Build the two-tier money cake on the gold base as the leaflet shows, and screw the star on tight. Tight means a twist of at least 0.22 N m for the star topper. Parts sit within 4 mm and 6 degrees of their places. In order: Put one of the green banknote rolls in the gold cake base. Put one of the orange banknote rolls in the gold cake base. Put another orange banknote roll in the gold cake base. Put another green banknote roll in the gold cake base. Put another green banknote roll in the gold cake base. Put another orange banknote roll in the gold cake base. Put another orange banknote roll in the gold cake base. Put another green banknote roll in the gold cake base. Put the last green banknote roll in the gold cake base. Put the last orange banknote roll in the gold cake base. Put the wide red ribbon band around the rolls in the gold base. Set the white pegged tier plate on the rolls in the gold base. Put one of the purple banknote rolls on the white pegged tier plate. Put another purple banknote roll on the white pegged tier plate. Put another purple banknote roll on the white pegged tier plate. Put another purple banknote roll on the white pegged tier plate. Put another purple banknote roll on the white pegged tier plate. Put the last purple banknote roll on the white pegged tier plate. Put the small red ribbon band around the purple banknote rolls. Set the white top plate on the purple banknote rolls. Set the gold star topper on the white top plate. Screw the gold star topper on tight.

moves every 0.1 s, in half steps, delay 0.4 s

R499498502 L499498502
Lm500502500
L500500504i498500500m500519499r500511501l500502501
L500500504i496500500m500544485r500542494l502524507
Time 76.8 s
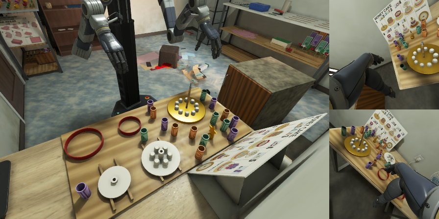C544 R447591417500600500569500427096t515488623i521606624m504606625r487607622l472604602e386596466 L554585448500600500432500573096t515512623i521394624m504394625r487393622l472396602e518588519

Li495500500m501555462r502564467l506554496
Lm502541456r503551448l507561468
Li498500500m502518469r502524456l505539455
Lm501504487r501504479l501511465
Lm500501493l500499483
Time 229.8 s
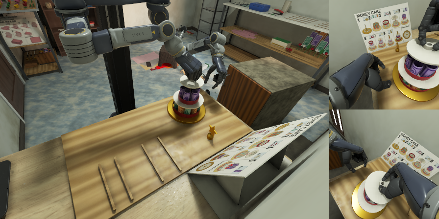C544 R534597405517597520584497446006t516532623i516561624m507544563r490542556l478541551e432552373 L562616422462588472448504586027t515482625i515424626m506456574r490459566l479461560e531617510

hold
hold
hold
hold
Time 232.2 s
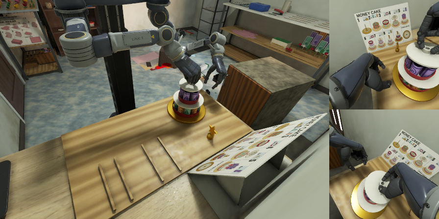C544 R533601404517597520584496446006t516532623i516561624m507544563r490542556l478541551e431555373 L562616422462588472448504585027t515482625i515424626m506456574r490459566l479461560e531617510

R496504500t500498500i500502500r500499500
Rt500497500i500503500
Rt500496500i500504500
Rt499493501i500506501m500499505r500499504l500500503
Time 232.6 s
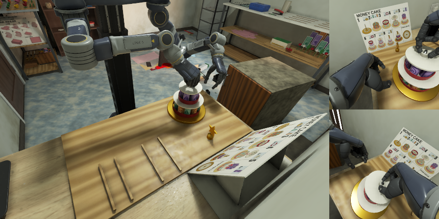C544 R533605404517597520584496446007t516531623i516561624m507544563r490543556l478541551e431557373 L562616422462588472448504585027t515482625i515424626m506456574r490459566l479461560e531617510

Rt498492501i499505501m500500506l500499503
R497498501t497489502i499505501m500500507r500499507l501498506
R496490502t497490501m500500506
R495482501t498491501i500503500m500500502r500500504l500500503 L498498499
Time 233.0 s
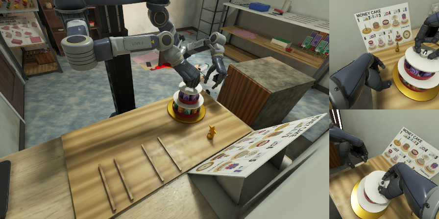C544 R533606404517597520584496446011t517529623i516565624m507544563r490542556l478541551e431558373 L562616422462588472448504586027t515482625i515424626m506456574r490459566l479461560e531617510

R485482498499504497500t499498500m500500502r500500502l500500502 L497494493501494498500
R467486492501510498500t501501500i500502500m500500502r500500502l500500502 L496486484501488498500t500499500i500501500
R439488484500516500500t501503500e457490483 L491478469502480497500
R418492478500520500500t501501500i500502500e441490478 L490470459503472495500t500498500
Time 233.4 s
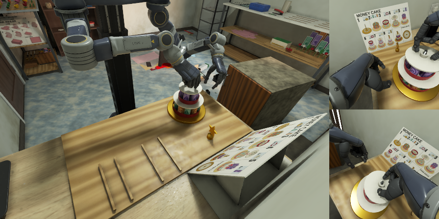C544 R533605404517597520584497446021t516522624i515571626m507544570r490540562l479539556e431557373 L562616422462588472448504586027t515482625i515424626m506456574r490459566l479461560e531617510

R404504477500524500500e431498479 L488466451504466493500i500501500
R400518476500526500500t500499500i500502500e426502483 L490464447504464493500
R399530474500526500500e425510489 L491470445504464493500t500495499i500505499m500500498r500500499l500500499
R401536475501526503500t500498500i500502500e423520493 L491478445504464493500t500498500i500503500m500501500r500501500l500501500
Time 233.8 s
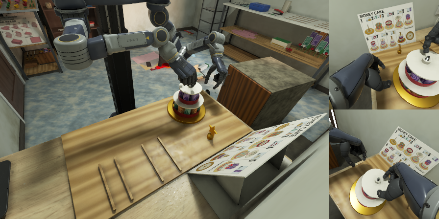C544 R526602402519596519580496440026t515518625i515574626m507544573r490540566l478539559e425556370 L562614418465589470441504581026t515482625i515425626m506456574r490459566l479461560e532616508

R405536475501526503500e428520498 L489492444503462495500t500496499i500504499m500500499r500500499l500500499
R415534478500524500500e429520501 L488504446503462495500t499500500i500501500m500500501r500500501l500500501
R434526485500518500500e444518503 L488516446504464493500t500497500i500503500m500499500r500500499l500500499
R459516491499510502500e464508501 L491518445506464494500t500500501i500500501m500500501r500500501l500500501
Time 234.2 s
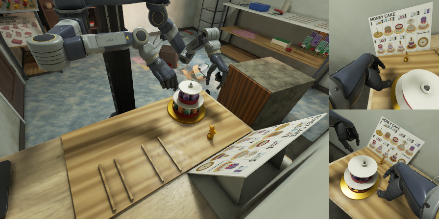C544 R505605396523596514567495426027t515518625i515576626m507544574r490540566l478539559e408556367 L561607407478591466422505563023t515480624i515426625m506456574r490459566l479461559e539612500

R480508495499504502500 L491520445505464496500t500497500i500503500m500500499r500500499l500500499
L493522446505462496500t500501500i499500500m500500501r500500501l500500501
L493522446507462497500i500501500
L491520445507464497500t500499500i500501500
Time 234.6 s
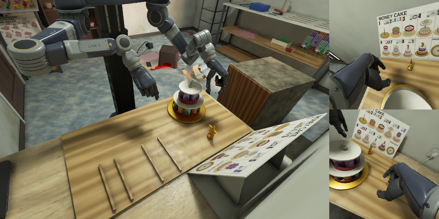C544 R488612391525596511553496416029t515517625i515577626m507544574r490540566l478539559e393561367 L560608394491593465408506539019t515477624i515429625m506457573r490460566l479461559e542608487

L491520445505464499500t500499500i500501500
L491520445505464499500t500499500
L492520444507464500500t500496499i500505499m500500499r500500498l501500499
L494520445507464500500t500499500i500502500m500499500r500500499l501500500
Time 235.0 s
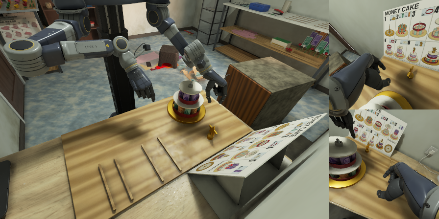C544 R485613390524596510552496415029t515517625i515577626m507544574r490540566l478539559e391561367 L559613382503595469401507512018t515476624i515430625m506457574r490460566l478461560e542604470

L492520448507466500500t500496499i500504499m500500499l500500499
L493518454505468499500t500502500i500499500m500500501r500500501l500500501
L495512466503476499500t500497500i500503500m500500499r500500499l500500499
L498506480503486499500t500498500m500500497r500500498l500499498
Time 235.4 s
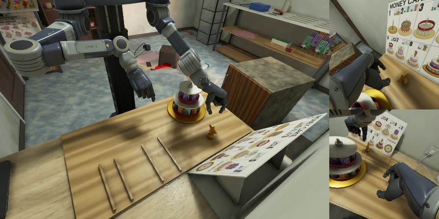C544 R485613390524597510552496415029t515517625i515577626m507544574r490540566l478539559e392561367 L558617371511596475401508489017t515475624i515431625m506457574r490460566l478461560e536596452

L500502493502492501500r500500497l501500497
L500500500t500502500i500498500m500500502r500500501l500500501
Lm500500502
Lm500500502
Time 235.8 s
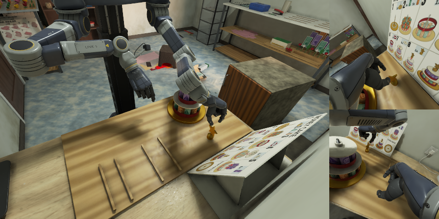C544 R485613390524597510552496415029t515517625i515577626m507544574r490540566l478539559e392561367 L557622360516597483407509465013t515473624i515433625m506457574r490460566l479461560e525586436

Lm500500501
hold
hold
hold
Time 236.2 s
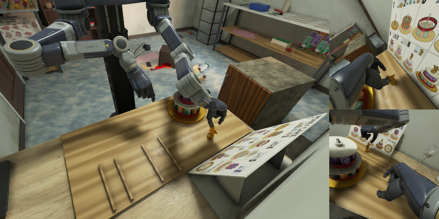C544 R485613390524596510552496415029t515517625i515577626m507544574r490540566l478539559e391561367 L557622358517597485409509460012t515473624i515434625m506457573r490460565l479461559e522583434

hold
R502500504
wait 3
R511508502502498497500 L500504504500502500500t500498500i500502500
R525520501507496493500 L499512506500504500500t501493499i501507499m500500498r500500499l501500499
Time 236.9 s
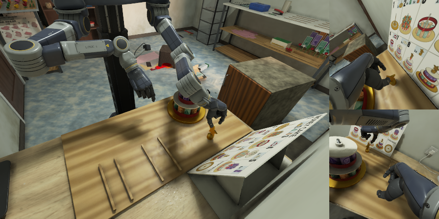C544 R485613390524596510552496415029t515517625i515577626m507544574r490540566l478539559e392561367 L557622358517597485409509461014t515473624i515433625m506457574r490460566l478461559e522583434

R543540498512492484500 L500522507t500499500i500501500m499500500r500500501l501500500
R560556497516490477500t500501500i500499500e496558510 L500528507498504499500t501491498i501509498m500500498r500500499l500500498
R570566496519488476500e506564513 L501532505t499500501i499500501m500500501r500500501l500500501
R575568496520486475500e511568516 L501530503t500498500i500503499r499500500l500500501
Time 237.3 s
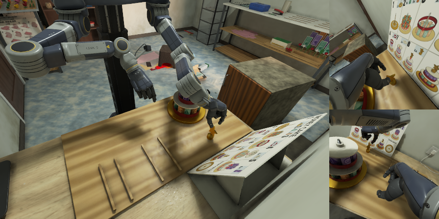C544 R487615390526596512553496415029t515517625i515577626m507544574r490540566l478539559e392562367 L557623359516597485408509461012t515473624i516434625m506457574r490460566l478461559e522584434

R573566495520486475500 L501522503t500490498i501510497m500500498r500500498l500500499
R569560495519488476500 L498514503t500498501i500503501m500500501r500500501l500500501
R550546498516492482500 L498508503t499499501i499499502r500500501l500500501
R532530498510496487500 Lt499500500i500499500m500500502r500500501l500500501
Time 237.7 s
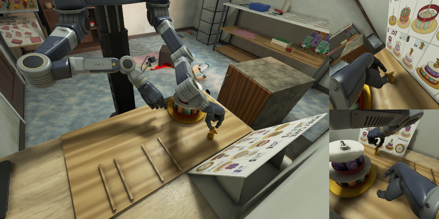C544 R501627390538589527559499419028t515517625i515576626m507544574r490540566l478539559e392573369 L557630359517597484407510463004t516467623i516439625m506457573r490460566l479461559e523588436

R516512500 L501500503t502484495i503515494m500500498r500500497l500500498
R504502500501500498500 Lt503474490i505524489m500500497l501500497
Lt501500500i499499500m500500501r500500501l501500500
L499496502t501491497i501508497m500500499r500499500l501500500
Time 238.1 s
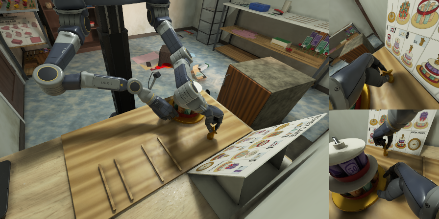C544 R514639389547578541565500424028t515517625i515576626m507544574r490540566l478539559e397585372 L557633359516597484407510463000t515465624i516442626m506457574r490460566l478461560e522589436

L499486502t503481492i504518492m500500497r500499498l500499498
L498474503t503477489i504522489m500500497r500500497l500500497
L498458508500504500500t503476489i504522489m500500497r500500497e518486502
L496448510500510500500m500500497r500500497l500499498
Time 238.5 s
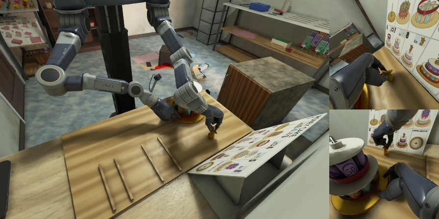C544 R516640389548577542566500425028t515517625i515576626m507544574r490540566l478539559e398586373 L557633359516597484407510463000t515462623i516444624m506457573r490460565l479461558e522589436

L495444516500520500500i504523489m500500497l501499498
L491446523502528501500m500500497r500500497l501499498
L491448527500534500500m500500497l500499498
L489448529500536500500t505477490m500500497r500499497l500500498
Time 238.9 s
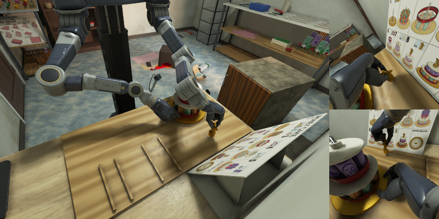C544 R516639389549577542566500425028t515517625i515576626m507544574r490540566l478539559e398586373 L556626360516597483407510465000t515460623i518445624m507456569r490459561l479461556e524588437

L488450528500536500500
L489450526500536500500m500499498l500499498
L489450526500538500500r499499499
L488452528500538500500
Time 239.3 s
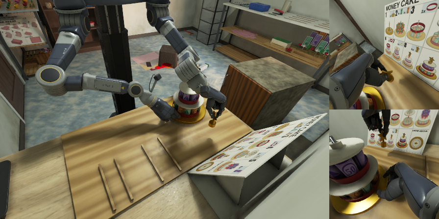C544 R516640389549577542566500425028t515517625i515576626m507544574r490540566l478539559e398586373 L555615364512597480401510487000t514460623i516446624m507456566r490459558l479459553e532590444

L488460528500536500500e530498532
L489468526502536501500
L489476526502538501500
L489484526500538500500
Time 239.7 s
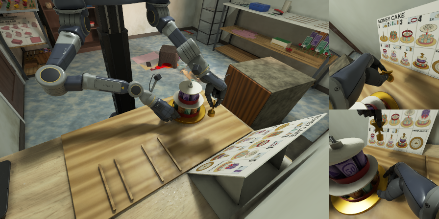C544 R516640389549577542566500425028t515517625i515576626m507544574r490540566l478539559e398586373 L552605369507597478401510511000t514460623i516446624m507455563r490458556l478458551e539592452

L489488526500536500500
L489488526500536500500
L487488525500536500500
L487488525499536502500
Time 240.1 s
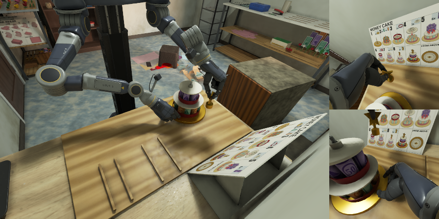C544 R516640389549577542566500425028t515517625i515576626m507544574r490540566l478539559e398586373 L549598375500597478410510542000t514460623i516446624m507455563r490458556l478458551e544593460

L489488526499538502500e511506535
L489488526500538500500t506477489i504522489r500499499e512502533
L489488526500536500500e508502529
L487488525500536500500e506504525
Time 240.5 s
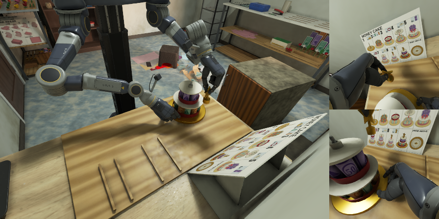C544 R516640389548577542566500425028t515517625i515576626m507544574r490540566l478539559e398586373 L546595380494597478425510565000t514460623i516446624m507455563r490458556l478458551e547596467

L487490525500538500500e505502522
L487488525500538500500
L487488525500536500500
L487488525502536501500
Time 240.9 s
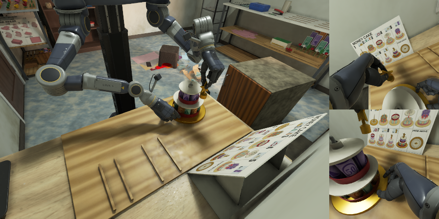C544 R516640389548577542566500425028t515517625i515576626m507544574r490540566l478539559e398586373 L544593386488597481446510583000t515460623i518446624m507455563r490457556l478458551e549597475

L487488525502538501500
L487488525500538500500
L487488525500536500500
L487488525499536502500
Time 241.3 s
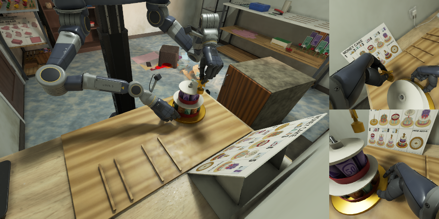C544 R516640389548577542566500425028t515517625i515576626m507544574r490540566l478539559e398586373 L541591391483597485471510595000t515460623i518446624m507455563r490457556l478458551e550598479

L487490525499536502500
L488490523500532500500
L491492515502524501500
L492494509502516501500
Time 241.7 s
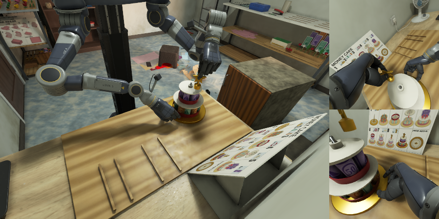C544 R516640389548577542566500425028t515517625i515576626m507544574r490540566l478539559e398586373 L538588396480597490499510600000t515460623i518446624m507455563r490457556l478458551e551597481

L496496507
Lt506477489
hold
hold
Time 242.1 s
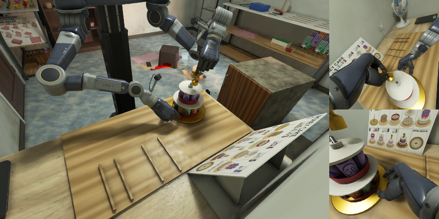C544 R516640389548577542566500425028t515517625i515576626m507544574r490540566l478539559e398586373 L536587400477597495520510597000t515460623i518446624m507455563r490457556l478458551e552596481

hold
hold
hold
L497498501
